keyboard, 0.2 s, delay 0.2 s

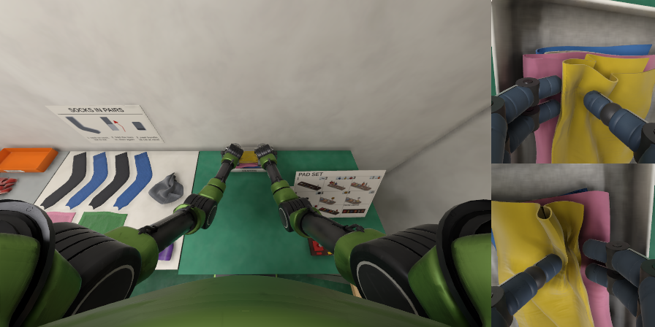R 97 882 567, 0 99 10, -4 10 -99, 18, tips 0 -18 146, 12 17 146, -12 17 146. L -60 882 568, -1 99 10, -3 -10 99, 18, tips 0 18 145, 12 -17 146, -12 -17 147. Base. Head 0 58. Camera 1729, 0 85 53, 100 0 0

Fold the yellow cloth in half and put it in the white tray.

L> r1
